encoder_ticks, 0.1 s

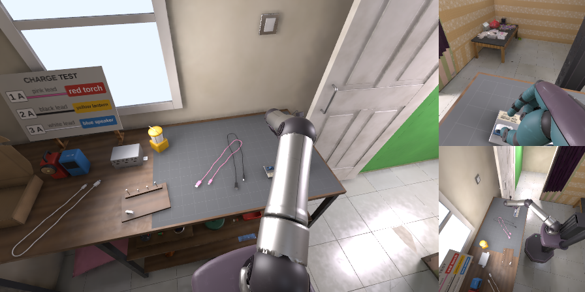R joints 32 76 14 46 130 -94 7, 503 -396 75, -7 -54 -84, -99 12 1, 9, tips 15 29 125, 15 64 126, 7 43 73, -10 40 66, -21 39 59. Torso joints 704. Base. Camera 20 131 809, 65 -18 -74, -26 -97 0
2413,2918,2208,2570,3521,973,2124,9,15,29,125,15,64,126,7,43,73,-10,40,66,-21,39,59,704,0,0,2048

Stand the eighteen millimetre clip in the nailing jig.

2398,2828,2220,2686,3508,993,2135,9,15,29,125,15,65,126,7,44,74,-10,40,66,-21,39,59,704,0,0,2048
